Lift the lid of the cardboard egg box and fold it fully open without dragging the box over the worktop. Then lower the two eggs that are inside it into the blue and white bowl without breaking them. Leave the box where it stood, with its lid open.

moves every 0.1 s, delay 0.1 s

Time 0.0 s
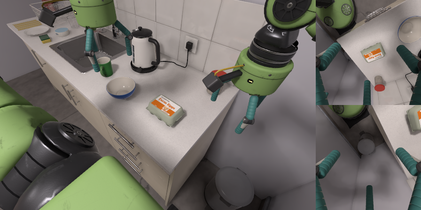C548 R546572309500600500426500568102e587526252 L467556341500600500427500568102e409519307

hold
L503508501499499498500e498500498
L508522501498496494500e495504496
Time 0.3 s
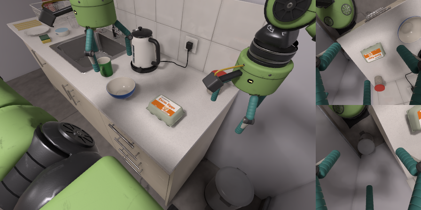C548 R546572309500600500426500568102e587526252 L467556341500600500427500568102e409519307

L513538502497493489500e490515498
L517551503497491485500e486526500
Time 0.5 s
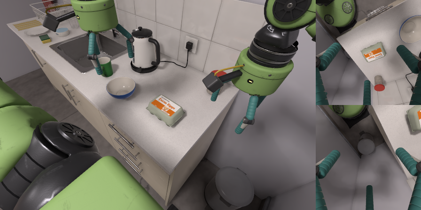C548 R546572309500600500426500568102e587526252 L468559341503600499425503566102e408519307

L520558504496489483500e485530501
L522562505496489482500e487526499
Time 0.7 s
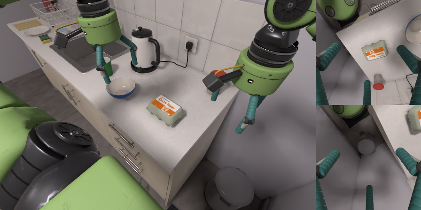C548 R546572309500600500426500568102e587526253 L470565341509600498423509563102e406522307

L523563505496489482500e490519497
L523563504496489482500
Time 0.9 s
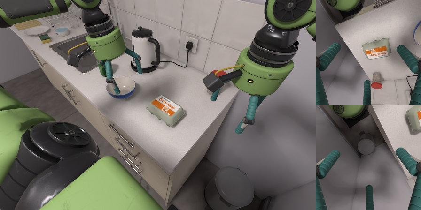C548 R546572308500600500426500568102e587526252 L474576342519598496420518558102e404527307

L523562504496488482500
L522562504496488481500
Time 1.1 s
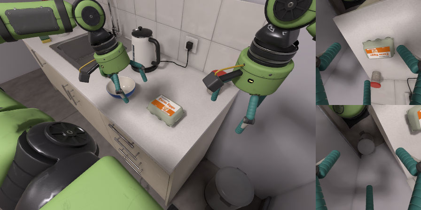C548 R546572308500600500426500568102e587526252 L478586343529595495419528553102e403529307

L521561505496488482500
L520560505496489482500
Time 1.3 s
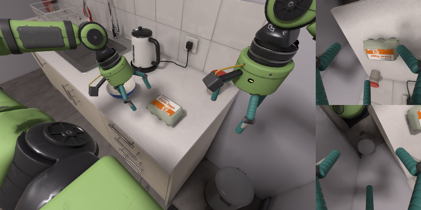C548 R546572309500600500426500568102e587526252 L483598344542591495420540545102e402532307

L517554505497490485500
L514545504498491487500
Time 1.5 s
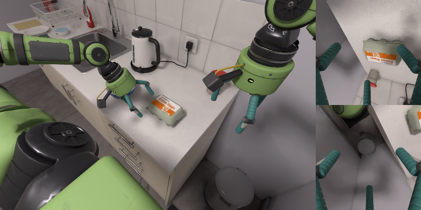C548 R546572309500600500426500568102e587526252 L486608344551586495422549539102e402535309

L510531503499493491500
L505517502
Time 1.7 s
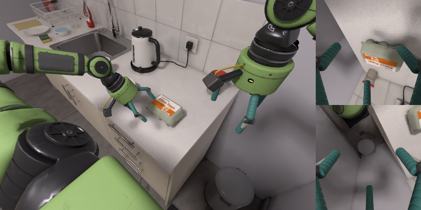C548 R546572308500600500426500568102e587526252 L488614345556583496423554535102e403538311

hold
hold
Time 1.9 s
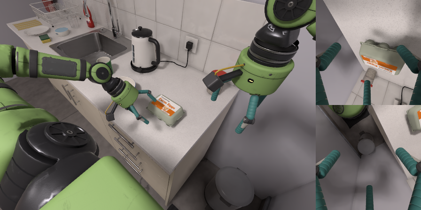C548 R546572309500600500426500568102e587526252 L489618345560580498425557532102e403539312

L500501500
hold
L501502500500500500460
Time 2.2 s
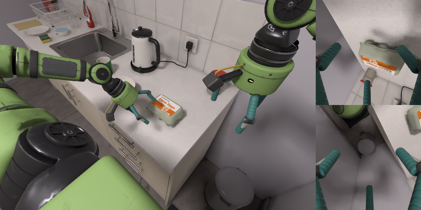C548 R546572309500600500426500568102e587526252 L489618345560580498425557532102e403539312

L502510502501500499460
L504521503502500498460
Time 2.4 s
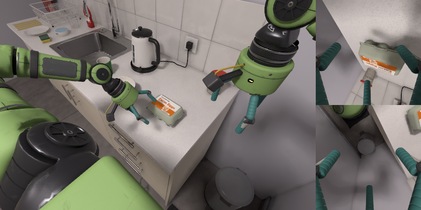C548 R546572309500600500426500568102e587526252 L489618345560580498425557532099e403539313

L506532505503500497460
L508538507504500496460
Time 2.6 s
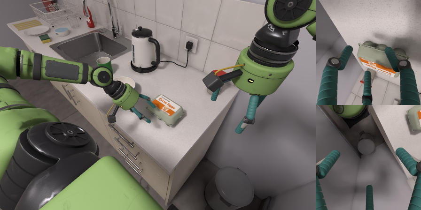C548 R546572309500600500426500568102e587526253 L490622346561579499425558533054e404541314

L508540507505500496460
L508539508504500497460
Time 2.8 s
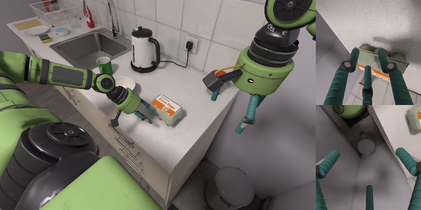C548 R546572309500600500426500568102e587526252 L492628347563578500427559534030e405544316

L509531509504500497500
L511523511
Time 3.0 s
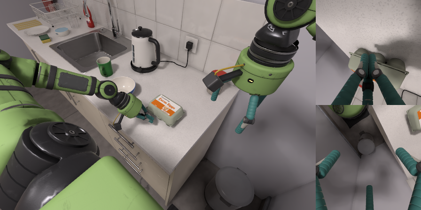C548 R546572308500600500426500568102e587526252 L493635348564577502428560535002e407548319

L511513511
L509507509
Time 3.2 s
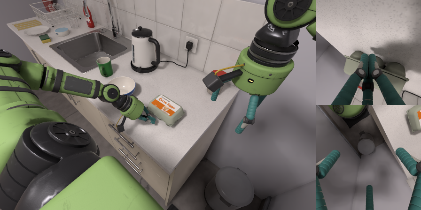C548 R546572309500600500426500568102e587526252 L495638350565576503429560536002e408551321

L505500507
L502495503
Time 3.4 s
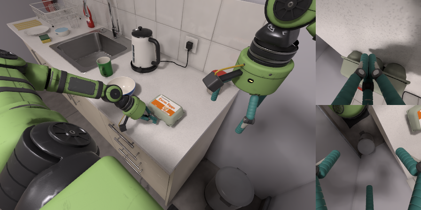C548 R546572308500600500426500568102e587526252 L496639351565576503429560537002e410554322

L500490501
L500487500
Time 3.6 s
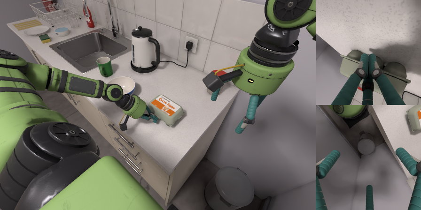C548 R546572309500600500426500568102e587526252 L497638352565576504429560536002e410554323

L501484501
L502481502
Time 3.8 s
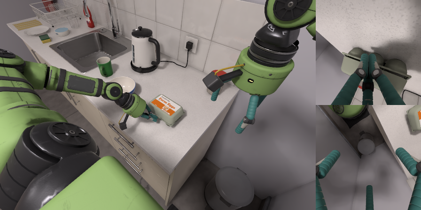C548 R546572309500600500426500568102e587526252 L496636352565576504429560537002e409553322

L503478503499500501500
L504474505498499502500
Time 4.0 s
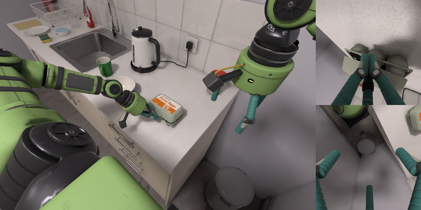C548 R546572309500600500426500568102e587526252 L497633352565576504429560537002e409552321

L507471506497500503500
L510468509496500503500
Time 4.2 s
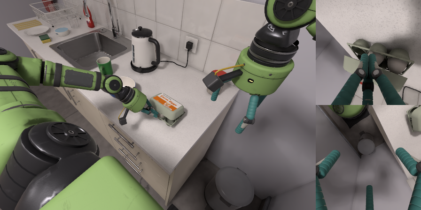C548 R546572309500600500426500568102e587526252 L497630353565576503428559536002e408550321

L513467513495500504500
L516468517495500504500
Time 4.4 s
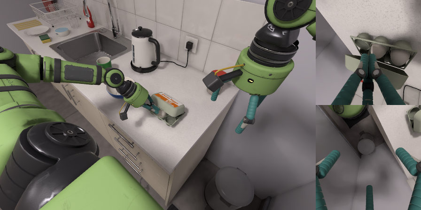C548 R546572309500600500426500568102e587526252 L499624354563578501427559534002e408550321

L519470520495500504500
L521474523496499505500
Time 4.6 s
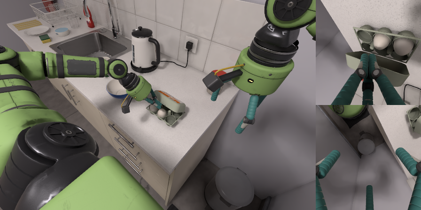C548 R546572309500600500426500568102e587526252 L501619357561579499425558533002e410551322

L523477525498498506500
L525482526500497508500
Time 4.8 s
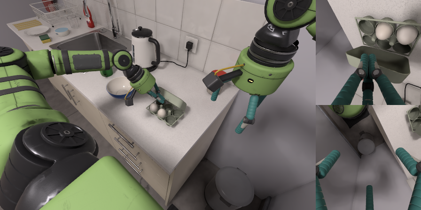C548 R546572309500600500426500568102e587526252 L504615360559580497424557531002e412554325

L526486528502497508500
L528491528503497508500
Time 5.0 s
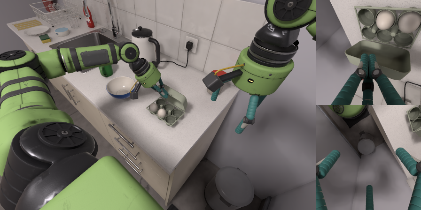C548 R546572309500600500426500568102e587526252 L509611365555583498421553530002e416558328

L528496529504497507500e538516522
L528501528505497506500e539514520
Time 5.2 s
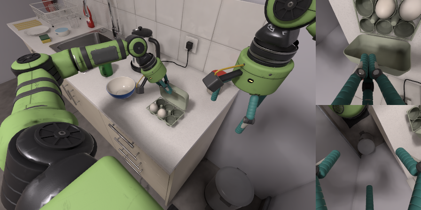C548 R546572309500600500426500568102e587526252 L513610370551586500418549529002e422562332

L526506527505496506500
L521509522505497506500
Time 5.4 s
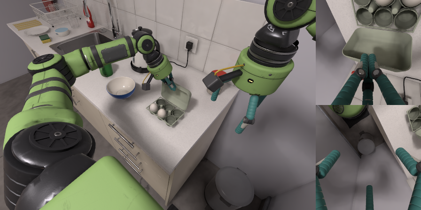C548 R546572309500600500426500568102e587526252 L518610374548587503416546529002e429565336

L507509507503497510500
L492507491500498514500
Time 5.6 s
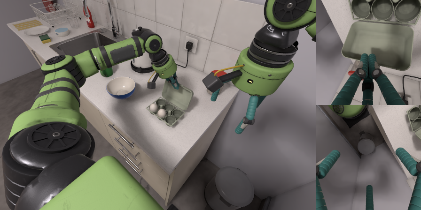C548 R546572308500600500426500568102e587526252 L521612378545589506414542529002e434567338

L479506476498497518500
L472506468496497521500
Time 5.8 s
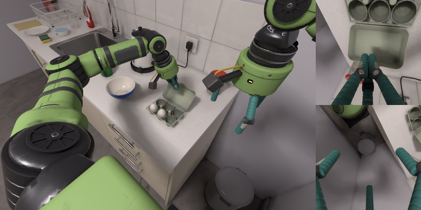C548 R546572308500600500426500568102e587526252 L520613376538592507410535528002e437567339

L469507465495497523500
L469507466495497523500
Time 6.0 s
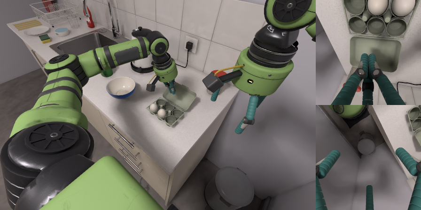C548 R546572309500600500426500568102e587526252 L515614371527596505406525525002e437567339

L471507469495498522500
L475506473496498519500
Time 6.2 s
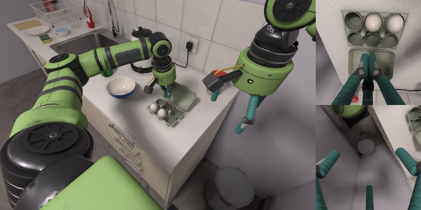C548 R546572309500600500426500568102e587526252 L510615366514599503404513523002e437566339

L484503482497499513500
hold
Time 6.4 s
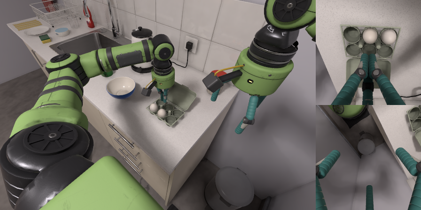C548 R546572309500600500426500568102e587526252 L506616361504600501402503522002e437566340

hold
hold
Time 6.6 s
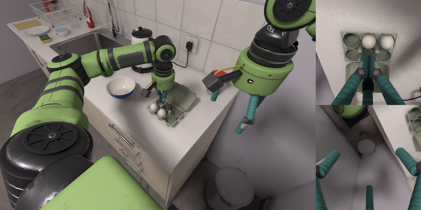C548 R546572309500600500426500568102e587526252 L505616360500600501402500522002e438566340

L500500500
L500500500500500500540
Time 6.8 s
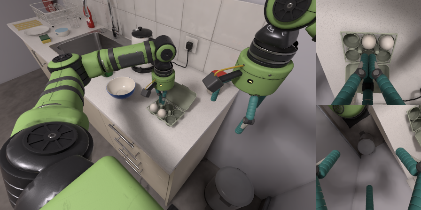C548 R546572309500600500426500568102e587526252 L505616360500600500402500522002e438566340

L496504503500502500540
L490510509500505500540
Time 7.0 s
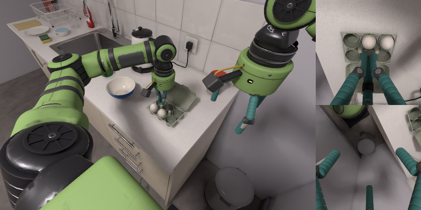C548 R546572309500600500426500568102e587526252 L505616360500600500402500522008e438566340

L483517516500509500522
L477522521500512500500
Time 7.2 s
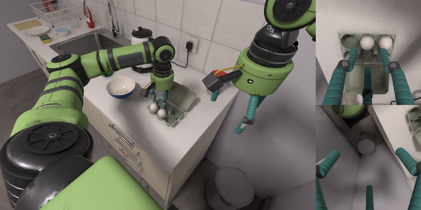C548 R546572309500600500426500568102e587526252 L503618361500600500403500525050e437566340

L477526521500512500500
L480529518500510500500
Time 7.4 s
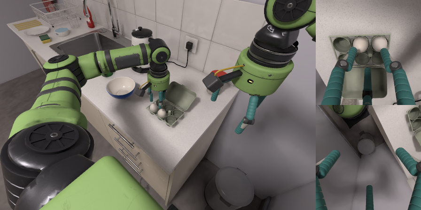C548 R546572309500600500426500568102e587526252 L501620364500600500404500529050e435567339

L487529512
L493527507500503500500
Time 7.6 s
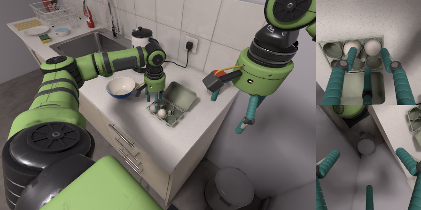C548 R546572308500600500426500568102e587526252 L497625367500600500407500536050e434567338

L498523503
L500518501
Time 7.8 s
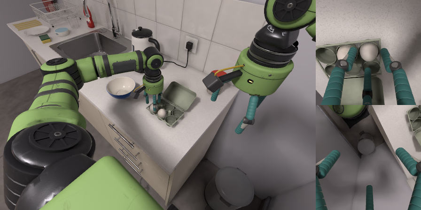C548 R546572309500600500426500568102e587526252 L496631369500600500407500538050e433568337

L500512500
hold
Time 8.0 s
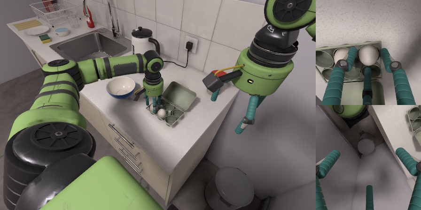C548 R546572309500600500426500568102e587526252 L496634369500600500408500538050e433569337

hold
hold
